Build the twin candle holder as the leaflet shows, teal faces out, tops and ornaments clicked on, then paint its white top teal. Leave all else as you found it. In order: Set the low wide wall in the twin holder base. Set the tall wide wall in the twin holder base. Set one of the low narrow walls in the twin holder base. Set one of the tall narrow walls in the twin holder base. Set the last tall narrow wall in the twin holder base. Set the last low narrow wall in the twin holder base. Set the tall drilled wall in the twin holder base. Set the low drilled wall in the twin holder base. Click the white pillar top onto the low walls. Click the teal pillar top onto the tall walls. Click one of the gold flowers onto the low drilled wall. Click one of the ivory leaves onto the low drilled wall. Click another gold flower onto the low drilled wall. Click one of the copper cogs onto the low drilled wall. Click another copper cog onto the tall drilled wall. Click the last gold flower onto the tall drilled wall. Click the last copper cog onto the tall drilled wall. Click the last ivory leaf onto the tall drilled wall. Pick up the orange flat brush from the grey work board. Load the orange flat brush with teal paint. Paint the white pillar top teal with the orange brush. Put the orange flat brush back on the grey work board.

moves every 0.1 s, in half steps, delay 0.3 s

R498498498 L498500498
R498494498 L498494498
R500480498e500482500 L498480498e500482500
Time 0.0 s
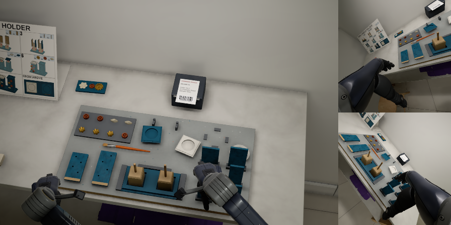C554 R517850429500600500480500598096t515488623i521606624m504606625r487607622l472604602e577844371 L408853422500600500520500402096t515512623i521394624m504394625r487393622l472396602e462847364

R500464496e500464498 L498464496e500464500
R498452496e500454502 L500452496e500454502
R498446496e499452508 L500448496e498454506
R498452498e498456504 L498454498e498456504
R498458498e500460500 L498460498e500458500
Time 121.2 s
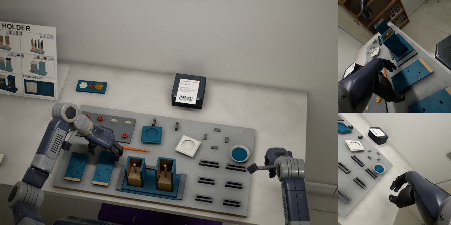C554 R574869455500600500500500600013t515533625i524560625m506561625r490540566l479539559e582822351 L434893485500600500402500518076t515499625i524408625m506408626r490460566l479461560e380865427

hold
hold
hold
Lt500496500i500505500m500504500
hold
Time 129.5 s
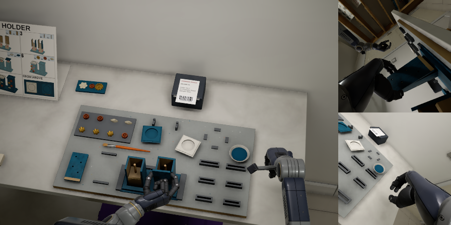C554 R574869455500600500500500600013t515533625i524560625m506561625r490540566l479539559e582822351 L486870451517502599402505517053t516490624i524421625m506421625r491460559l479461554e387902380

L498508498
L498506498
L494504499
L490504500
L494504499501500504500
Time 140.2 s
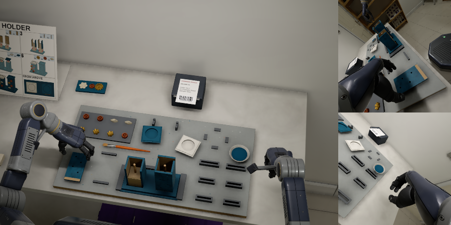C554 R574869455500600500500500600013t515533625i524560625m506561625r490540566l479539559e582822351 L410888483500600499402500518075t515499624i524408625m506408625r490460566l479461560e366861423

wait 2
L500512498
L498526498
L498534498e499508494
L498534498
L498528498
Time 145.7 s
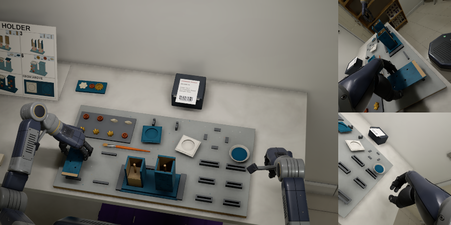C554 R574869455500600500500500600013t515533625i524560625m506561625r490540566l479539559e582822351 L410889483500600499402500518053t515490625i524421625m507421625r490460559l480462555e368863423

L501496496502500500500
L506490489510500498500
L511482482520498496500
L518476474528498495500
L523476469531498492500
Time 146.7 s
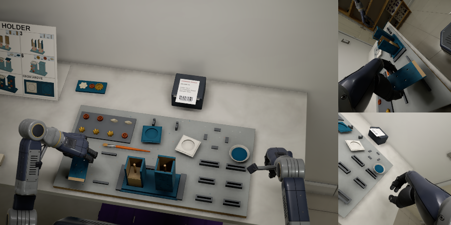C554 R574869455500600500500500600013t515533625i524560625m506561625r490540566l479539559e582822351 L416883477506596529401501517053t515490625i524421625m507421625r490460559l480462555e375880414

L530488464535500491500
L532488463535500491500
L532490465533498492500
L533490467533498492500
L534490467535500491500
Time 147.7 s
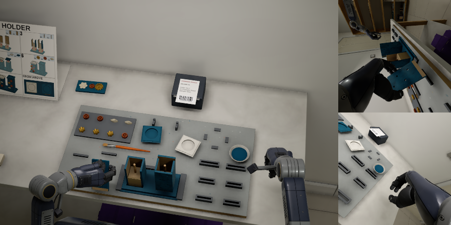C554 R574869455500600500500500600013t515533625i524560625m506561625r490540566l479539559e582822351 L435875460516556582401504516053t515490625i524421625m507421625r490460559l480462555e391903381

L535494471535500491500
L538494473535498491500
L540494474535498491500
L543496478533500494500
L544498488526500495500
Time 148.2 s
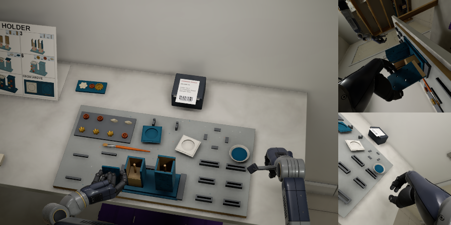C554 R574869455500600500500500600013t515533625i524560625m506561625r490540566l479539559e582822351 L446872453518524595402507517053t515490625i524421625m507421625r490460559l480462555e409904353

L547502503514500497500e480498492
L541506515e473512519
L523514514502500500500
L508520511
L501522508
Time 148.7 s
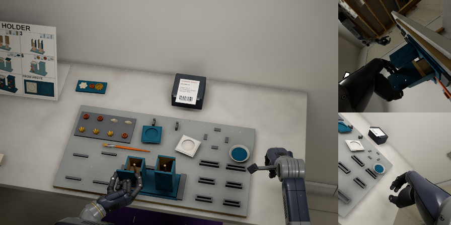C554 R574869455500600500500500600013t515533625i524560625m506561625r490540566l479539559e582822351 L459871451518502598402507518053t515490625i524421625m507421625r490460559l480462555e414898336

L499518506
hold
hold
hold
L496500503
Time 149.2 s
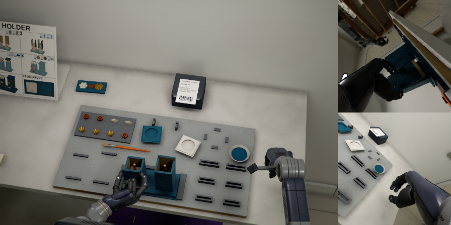C554 R574869455500600500500500600013t515533625i524560625m506561625r490540566l479539559e582822351 L461876454518502598402507517053t515490625i524421625m507421625r490460559l480462555e412900338

L498502509
L498504511
L498504509
L497506505
L498506500
L498508498
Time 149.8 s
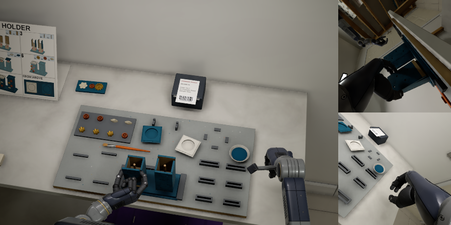C554 R574869455500600500500500600013t515533625i524560625m506561625r490540566l479539559e582822351 L461877456518502598402507518053t515490625i524421625m507421625r490460559l480462555e411900340

L498508498
L494506501
L492504501
L498506498501500508500
L504508497503500514500
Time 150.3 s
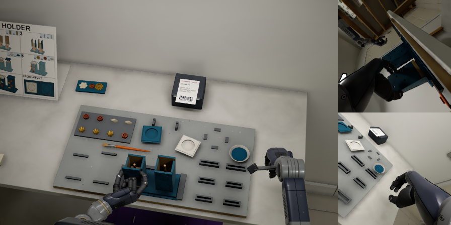C554 R574869455500600500500500600013t515533625i524560625m506561625r490540566l479539559e582822351 L461878456518501598402507518053t513489624i524421625m506421625r490460559l480462555e411900341

L504510497500500510500
L499508496
L499508496
L500508498500500502500
hold
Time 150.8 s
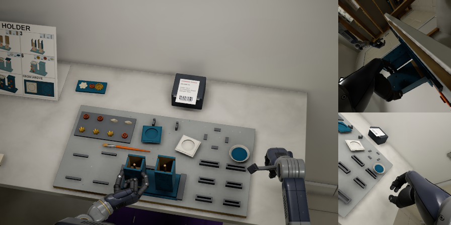C554 R574869455500600500500500600013t515533625i524560625m506561625r490540566l479539559e582822351 L462879456518501598402501518053t512489624i523421625m506421625r490460559l480462555e411901341

hold
L500500498
L499494496498500500500
L497492496498500498500
L495490495499500494500
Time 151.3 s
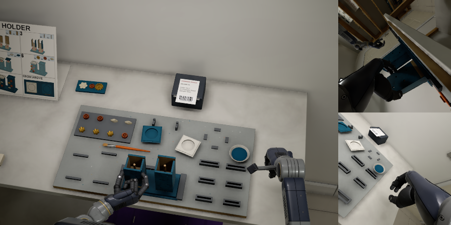C554 R574869455500600500500500600013t515533625i524560625m506561625r490540566l479539559e582822351 L462879456518501598402501518053t512489624i523421625m506421625r490460559l480462555e411900341

L493490495500498490500
L493492495498498490500
L495496497499500494500
hold
hold
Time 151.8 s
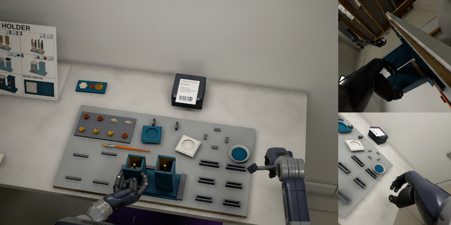C554 R574869455500600500500500600013t515533625i524560625m506561625r490540566l479539559e582822351 L461877456517502599402505517053t514490625i524421625m507421625r490460559l480462555e411900340

hold
hold
L496498499
L496500499
L496500499
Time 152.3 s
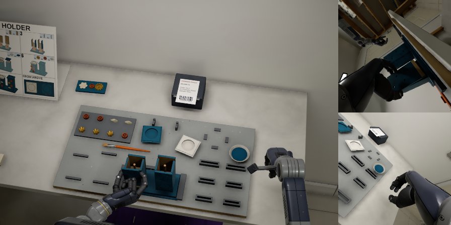C554 R574869455500600500500500600013t515533625i524560625m506561625r490540566l479539559e582822351 L461877455517502598402507517053t514490625i524421625m507421625r490460559l480462555e411900339

hold
hold
L500500500504500501500
L501500504508500500500
L499502504
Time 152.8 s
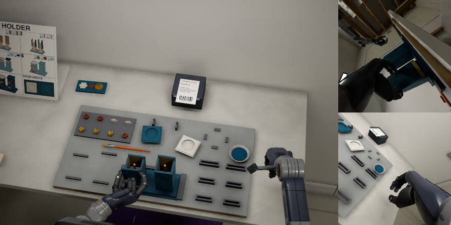C554 R574869455500600500500500600013t515533625i524560625m506561625r490540566l479539559e582822351 L460877455517502599402508517053t514490625i524421625m507421625r490460559l480462555e411900339

L496506501502500500500
L498508498
L498508498
L494504499
hold
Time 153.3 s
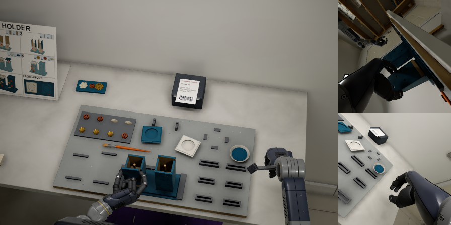C554 R574869455500600500500500600013t515533625i524560625m506561625r490540566l479539559e582822351 L461878456517498599402506517053t514490625i524421625m507421625r490460559l480462555e411900339

L499502496501500508500
L503504495505500513500
L505504495504500509500
L503502495
hold
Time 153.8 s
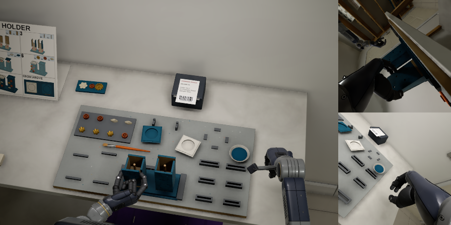C554 R574869455500600500500500600013t515533625i524560625m506561625r490540566l479539559e582822351 L461879456517498598402503517053t515490625i524421625m507421625r490460559l480462555e411900339

hold
L498500498
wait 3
L498500500498500502500
L500502500496502503500
L500504500
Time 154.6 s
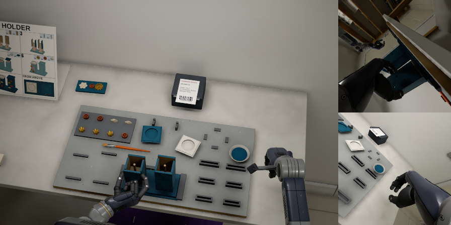C554 R574869455500600500500500600013t515533625i524560625m506561625r490540566l479539559e582822351 L462880455517497598402500517053t515490625i524421625m507421625r490460559l480462555e411900339

L498504500498500500500
hold
hold
hold
Lt501488499i499506499m500506499
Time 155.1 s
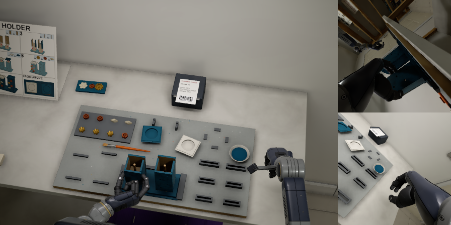C554 R574869455500600500500500600013t515533625i524560625m506561625r490540566l479539559e582822351 L462881456518500598402498518053t515490625i524421625m507421625r490460559l480462555e411900340

Lt499500500i500501500m500501500
Lt500502500i500498500m500498500
Lt500502500i500497500m500497500
Lt500503500i500496500m500496500
Lt500507500i500491500m500491500r500500502l500500501
Lt500505500r500500503
Lt500502500r500500504l500500502
Li500498500r500499503
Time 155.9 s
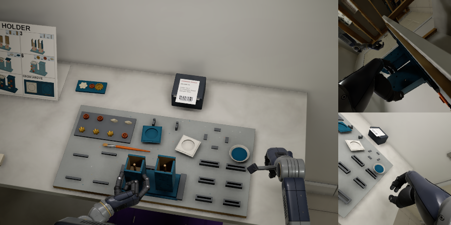C554 R574869455500600500500500600013t515533625i524560625m506561625r490540566l479539559e582822351 L462881456518500598402498518061t514494625i524417625m507417625r490460559l480462555e411900340

Lr500499503
Lr500500502l500499501
Lr500500502
hold
Ll500500501
Ll500500501
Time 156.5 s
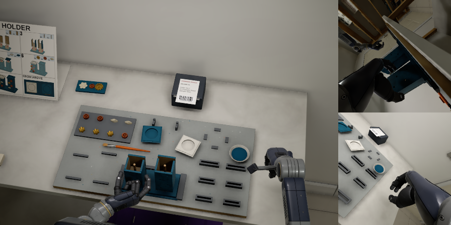C554 R574869455500600500500500600013t515533625i524560625m506561625r490540566l479539559e582822351 L462881456518500598402498518072t514497625i524410625m507410625r491460565l479462558e411900340

hold
L496500489l500499501
L493500473e516486466
L493498465e519480458
L494498467
L494500477
hold
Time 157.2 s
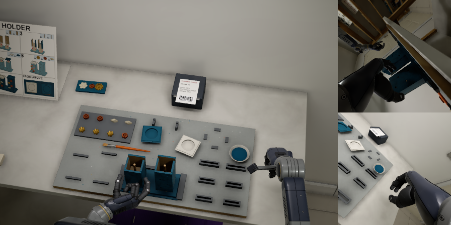C554 R574869455500600500500500600013t515533625i524560625m506561625r490540566l479539559e582822351 L461881452518500598402498518072t514497625i524410625m507410625r491459566l479461560e412899336

hold
L498500498
hold
hold
R478486504498502500500t500506500i500496500m500495500
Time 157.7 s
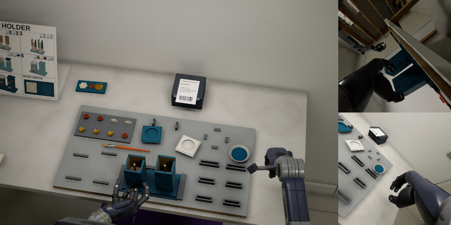C554 R574869455500600500500500600013t515533625i524560625m506561625r490540566l479539559e582822351 L461881448518500598402498518072t514497625i524410625m507410625r491459566l479461560e414896330

R455476510494502501500
R428476520492504500500t500506500i500495500m500495500
R409482523490506500500t500505500i500495500m500495500
R401486525488506500500t500505500i500495500m500495500e487500572
R399490525488506502500t500503500m500497500e484514578
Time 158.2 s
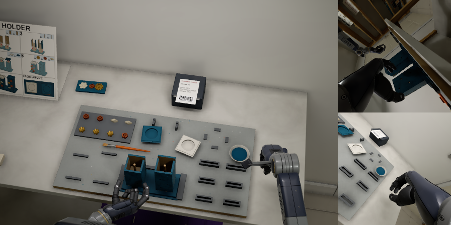C554 R568866456500600497501503600005t515537625i524557625m506557625r490540566l479539559e581820354 L461881448518500598402498518072t514497625i524410625m507410625r491459566l479461560e414895330

R399494527488506502500t500506498i499498499m500498499e477512584
R399494527488506500500t501511496i498496498m500496498r500500498l500501498e471506583
R397496526488506500500t501516494i498494497m499494496r500500497l501500497
R397496526490506500500t501506498i499497499m500497499r500500497l501501497
R399498525490506500500t500503499i500498500m500499500r500500497l501500498
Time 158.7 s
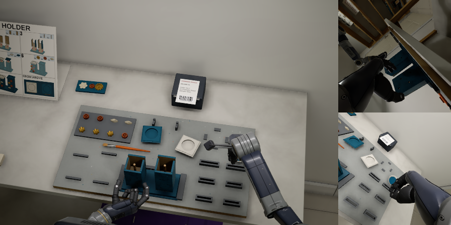C554 R541864463498599486507514599000t515543624i524552625m506552625r490540566l479539559e577818373 L461881448518500598402498518072t514497625i524410625m507410625r491459566l479461560e414895330

R399502525488506502500m500499500r500500497l500500498e441486576
R399506523488506502500r500501498l500500498e434486573
R401506523488506500500l500501499e430494570
R408510519490504500500e430498562
R417514514492504501500
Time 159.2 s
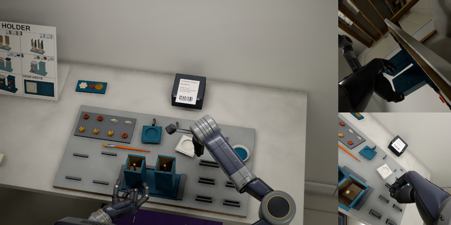C554 R513864470496597475513525596000t515544624i524552626m506552625r490540561l479540555e564816395 L461881448518500598402498518072t514497625i524410625m507410625r491459566l479461560e414896330

R438516508494504501500
R462516503496502501500
R482508501
hold
R499500496500500500500
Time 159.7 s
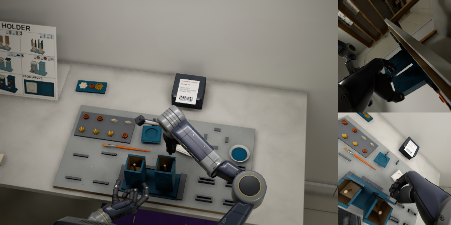C554 R492867474495594467517534593000t515544624i524552626m506552625r490541560l479541555e547816409 L460881448518500598402499518072t514497625i524410625m507410625r491459566l479461560e414895330

R499500496
hold
R499498496
R499498492
R498498490
R498498490
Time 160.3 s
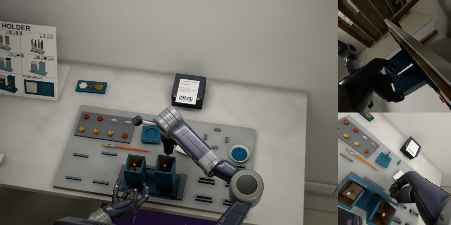C554 R491868474494594466517534592000t515544624i524552626m506552625r490541560l479541555e545817411 L461881448518500598402498518072t514497625i524410625m507410625r491459566l479461560e414895330

R498498490
R498498490
R498500490
R498500490
hold
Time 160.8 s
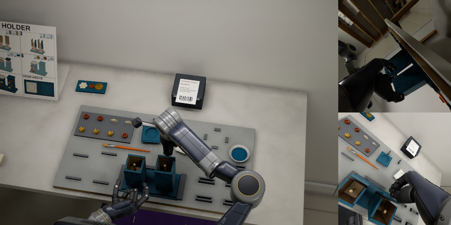C554 R490868472495594466517534592000t515544624i524552626m506552625r490541560l479541555e546816410 L461881448518500598402498518072t514497625i524410625m507410625r491459566l479461560e414895330

hold
R498498500
R499498504
R500498510
R503496514
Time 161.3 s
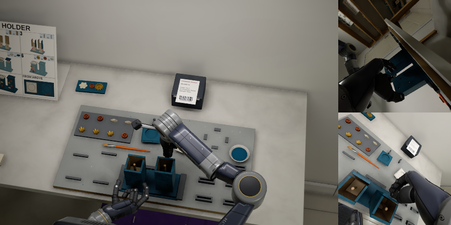C554 R490868471494594466517534592000t515544624i524552626m506552625r490541560l479541555e547816410 L461881448518500598402498518072t514497625i524410625m507410625r491459566l479461560e414895330

R503482516
R501468518e485482505
R501462516
R502464512
R501478506
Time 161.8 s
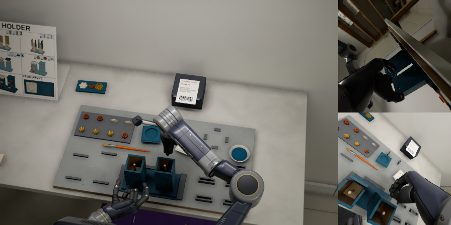C554 R491867474494594466517534592000t515544624i524552626m506552625r490541560l479541555e545816411 L461881448518500598402498518072t514497625i524410625m507410625r491459566l479461560e414895330

R500492500
hold
hold
hold
hold
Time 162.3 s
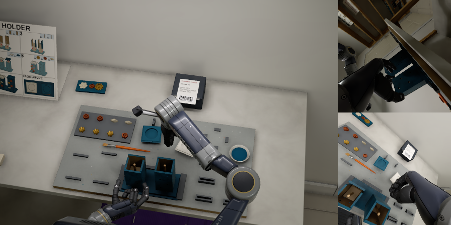C554 R491860477494594466517534592000t515544624i524552626m506552625r490541560l479541555e542813412 L461881448518500598402498518072t514497625i524410625m507410625r491459566l479461560e414895330

R502500498
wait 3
R476500501
R450504503
R430520507
R418536507e442514527
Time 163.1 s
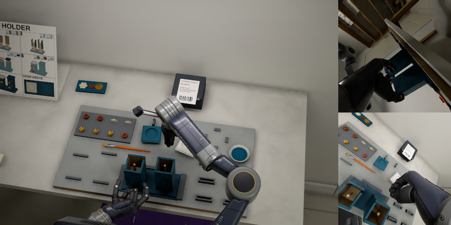C554 R491860477494594466517534592000t515544624i524552626m506552625r490541560l479541555e542813411 L461881448518500598402498518072t514497625i524410625m507410625r491459566l479461560e414895330

R420546505e442516525
R429544503e449520520
R449540499
R469532496
R485516497
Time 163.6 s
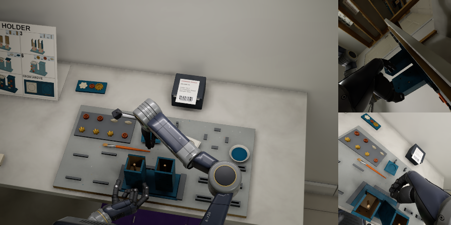C554 R473867479495594466517535592000t515544624i524552626m506552625r490541560l479541555e529816418 L460881448518500598402499518072t514497625i524410625m507410625r491459566l479461560e414895330

R495504497
hold
hold
R501498494
R500498492
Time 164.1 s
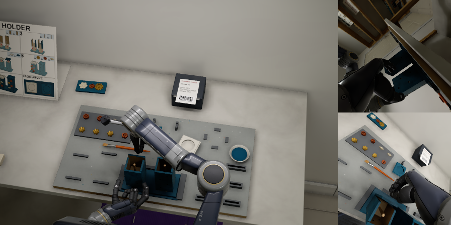C554 R465874479495594466517534592000t515544624i524552626m506552625r490541560l479541555e524820420 L460881448518500598402499518072t514497625i524410625m507410625r491459566l479461560e414895330

R500498490
R500498490
R498498490
R498498490
R498498490
